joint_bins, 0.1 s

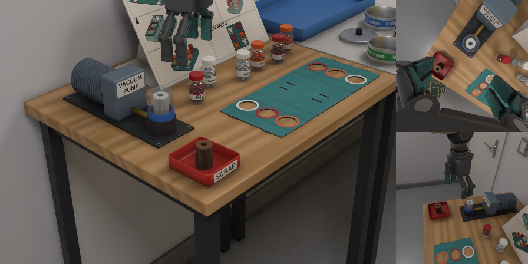R joints 138 -16 7 72 7 -64 167, 868 27 205, 0 0 -100, 43 -90 0, 112. Torso joints 582. Camera -9 778 697, 65 -57 -51, -67 -74 -3

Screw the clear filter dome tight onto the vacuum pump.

done
